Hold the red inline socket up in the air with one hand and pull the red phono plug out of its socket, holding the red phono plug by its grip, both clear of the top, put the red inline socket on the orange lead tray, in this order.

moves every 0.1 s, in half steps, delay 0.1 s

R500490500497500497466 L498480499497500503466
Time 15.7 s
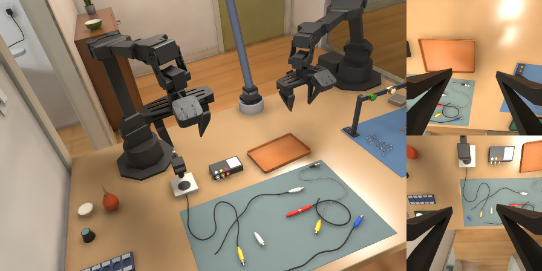C537 R475605380499600501592501540066 L556634443501600501592499539066

R507494499499504497500 L500476496495496507500
R518502499502512496500 L501470492493492510500
R532514496505522493500 L503466484489486515500
R548526495508530491500 L505458474488480519500
R558534492511536489500 L503452467485474524500
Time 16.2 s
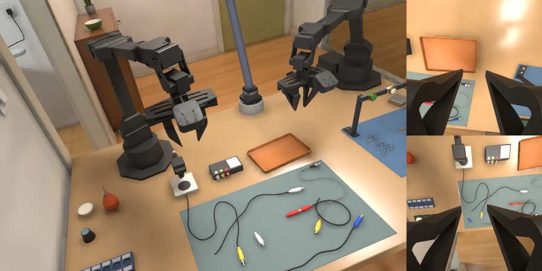C537 R478608380500600504596498529032 L556634441498600500590502544032

R563540490513540490500 L503454462484470526500
R564542488514542488500 L502460460484468528500
R563542486514544488500 L500462459484468528500
R565540486514544488500 L498460458484468528500
R565538486514544488500 L498460458484468528500
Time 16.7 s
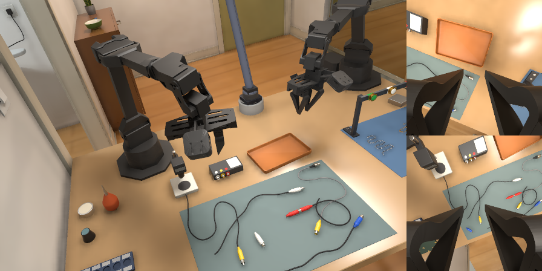C537 R489618378508599514600492498032 L556633433484598492577517562032

R568536488514544488500 L498460458484468528500
R570536489512544488500 L498460458484468528500
R570538489514544488500 L499458456484468528500
R569540491514544488500 L499456456484468528500
R567540490514544487500 L499456456484468528500
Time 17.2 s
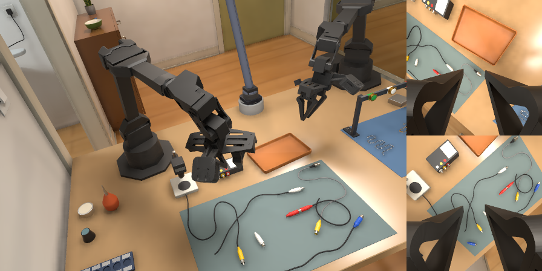C537 R501629376518596521593490466032 L556634425473594481557532576032

R567538492514544487500 L498456458484468528500
R566540493514544488500 L500456459482468527500
R564544499515544489500 L500454459482468527500
R563548501517544492500 L500454459482468527500
R561546500517544490500 L501456457484468528500
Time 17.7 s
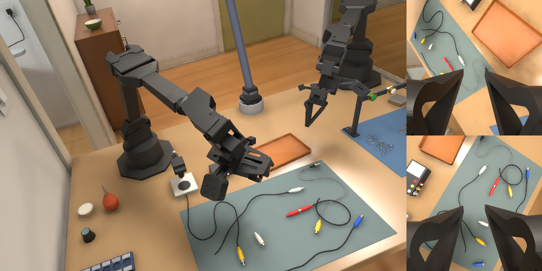C537 R513638375531592523577490437032 L555633417465588468534544583032

R563544496517544490500 L502460455484468528500
R564542493515546489500 L503468451484468526500
R567542492515546489500 L505478452485468524500
R569544491515546489500 L504490454488468523500
R566552493515540491500 L503496453489468521500
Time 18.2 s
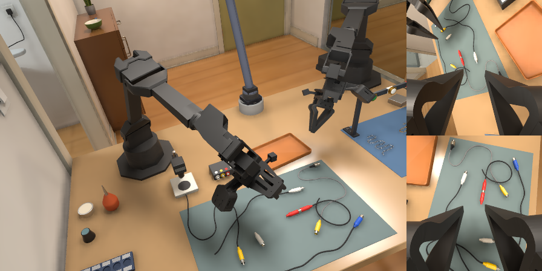C537 R525648373543588522552496415032 L556633408461580454507552585032

R558562497512534492500 L502498455489468521500
R545564497508524492500 L501494457489468519500
R529560499 L502490460488470519500
R518546499502508494500 L502488464488476517500
R512532498 L499486471490482513500
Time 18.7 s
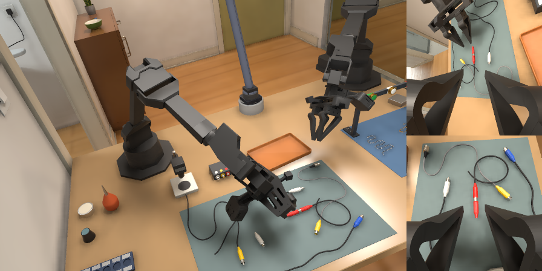C537 R532662372549585520538500407032 L556634400462572441481556581032

R509516499 L498486480492488509500
hold
L497484492
hold
hold
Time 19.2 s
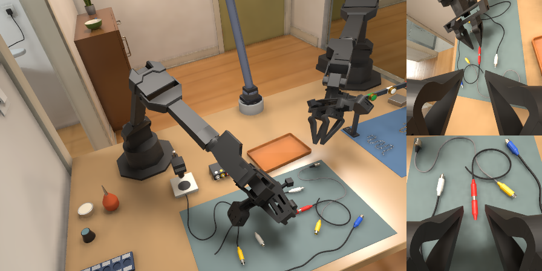C537 R533665372550585520537500407032 L556634398463569438474557578032

R506500502
R506512502
R506520502497500497500
R507522503
R507520503
R506516502
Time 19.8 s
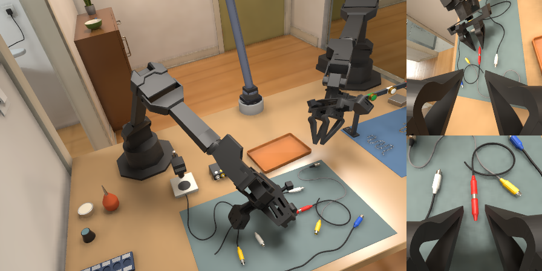C537 R533669373550584519537499407032 L556634398463569438474557578032

R506508502
R504502500
hold
hold
R504500500499500497467
hold
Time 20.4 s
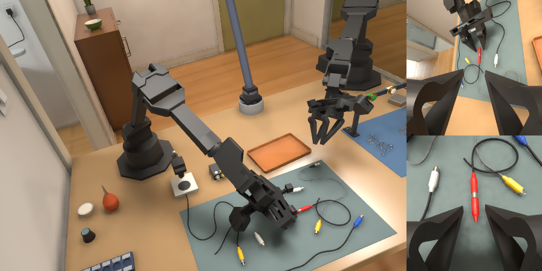C537 R533670373550584519537499407030 L556634398463569438474557578032

hold
hold
hold
hold
R503490497 L494482498
R507450494494500498500 L489480495
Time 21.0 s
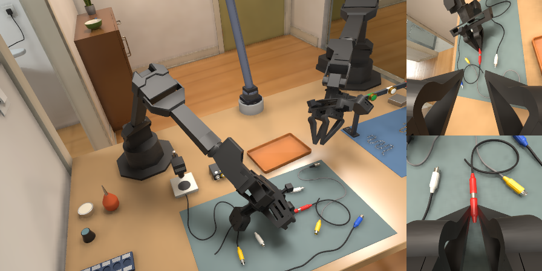C537 R534670373551584519537499407010 L556634398463569438474557578032

R510410491493500495500 L482478492495502502500
R508382492501500498500 L472476488
R509370493510500498500 L470474485
R506402501524500504500 L466478483
R502440505533500510500 L465482481
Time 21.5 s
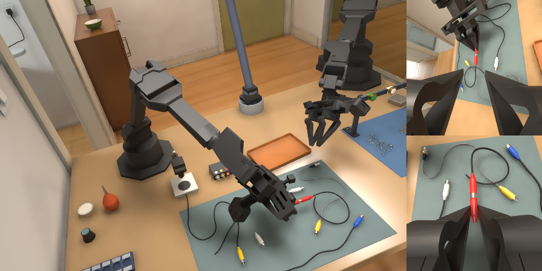C537 R534659374548584526536508407010 L553634396463569438475557578032

R501464509540500513500 L465486481495500502500
R501480513546500515500 L465488481
R502476516546502513500 L470490478
R504470517546502513500 L476492479
R504466517545500511500 L483492480
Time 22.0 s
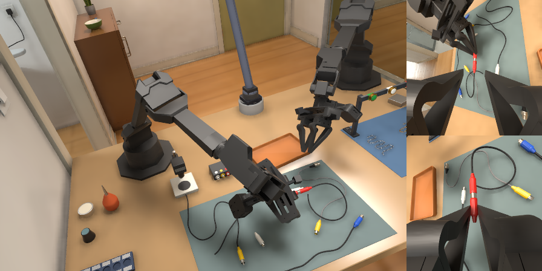C537 R533656377539577551532540414010 L547637393463569438475557578032

R504464515544500510500 L487492479
R503464514544500510500 L488490482495500502500
R503464514543500512500 L489488485
R504466515541500511500 L493486486
R504466515540500508500 L494484489
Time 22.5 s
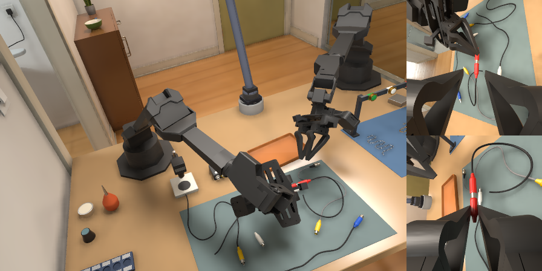C537 R533652381532561573525569431010 L545640390463569438475557578032

R505468513533500505500 L496484489
R505472509525500502500 L498484490
R503476503 L498482488
R503480499507500499500 L499480487
hold
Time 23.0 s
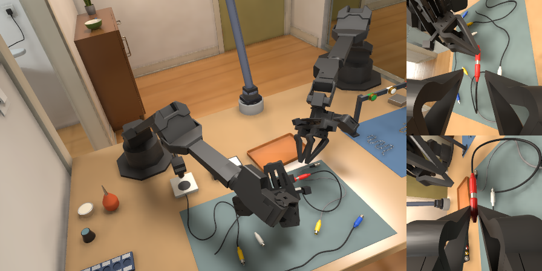C537 R534650384529549582521580444010 L545642390463569438475557578032

hold
hold
R503482497498500495500
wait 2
L491488490493500506500
L484502487491500507500
L482508481
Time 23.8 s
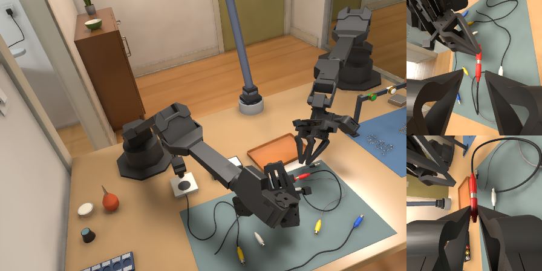C537 R533650384529549582521581445010 L545642389463569437475557578032

L485510478
L489504480494500504500
L491492481
hold
hold
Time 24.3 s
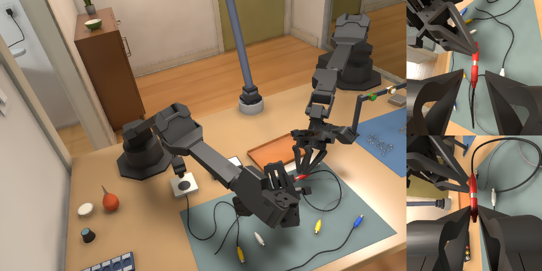C537 R533650384529549582521581445010 L543649386463568437474558577032

hold
L498472490
hold
L498474488
L497478486
L498480484
L498482484
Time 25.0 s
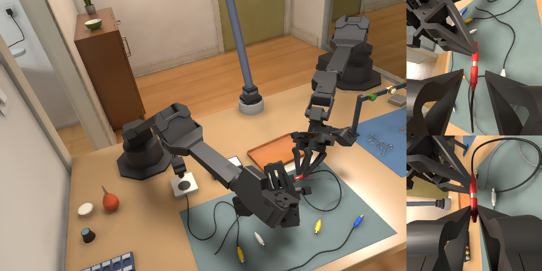C537 R533650384529549582521581445010 L543650385462567436474558577032

L497478486
hold
hold
hold
L499472493495500502468
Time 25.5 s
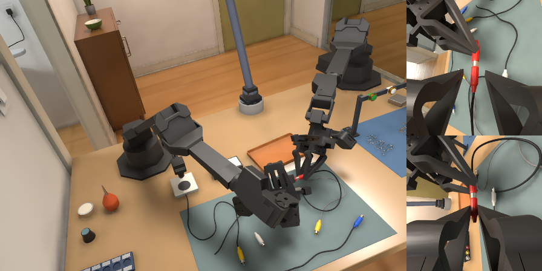C537 R533650384529549582521581445010 L543651385462567436474558577032

hold
hold
hold
R503482497
hold
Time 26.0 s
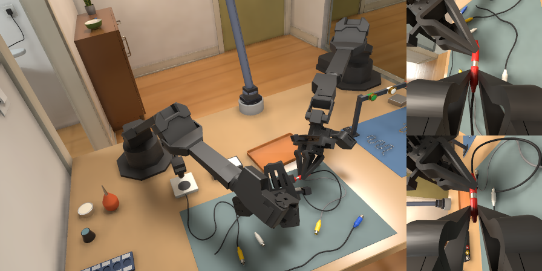C537 R533650383529549582521581445010 L543651385462567436474558577009

R502482496 L502472490
R494478489497502497500 L518470484495496502500
R485474478497504497500 L540468473496494500500
R476472470496506498500 L558470466498490499500
R468470462496508498500 L575472458498488499500
R463468454 L589474451499486497500
R460466446496510500500 L603476442497484497500
R456466440496512500500 L616478437497480497500
R453468432 L628484431497478497500
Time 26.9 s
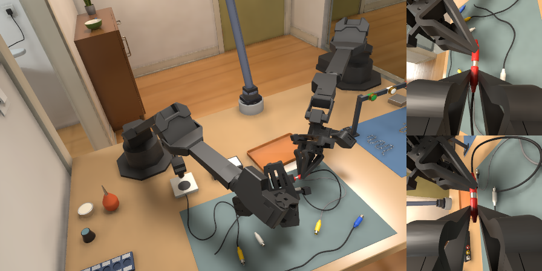C537 R533650384528548583521582446010 L543651385463569438475557578009

R446470427494514499500 L639488429499476497500
R443472425494516499500 L647490426500476496500
L618488444
R491470490
hold
